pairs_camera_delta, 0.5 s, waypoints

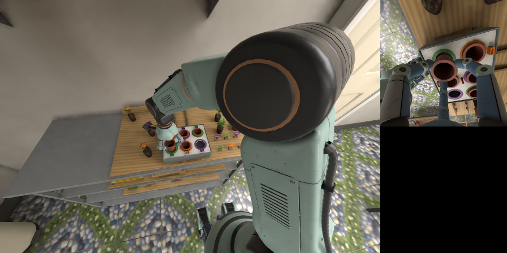R -100 82 624, 0 62 78, 59 -63 50, 48, tips 0 -31 147, 29 16 146, -28 16 147. Base. Camera 668, 0 -61 -79

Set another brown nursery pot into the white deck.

position x=+0 y=+11 z=+16 rotation rx=-0.5 ry=-0.4 rz=+0.3 grip=-15 thumb thumb_x=+0 thumb_y=+12 thumb_z=-4 index index_x=-15 index_y=-8 index_z=-5 middle middle_x=+14 middle_y=-8 middle_z=-5 | base forward=+0 left=+0 turn_left=+0.0
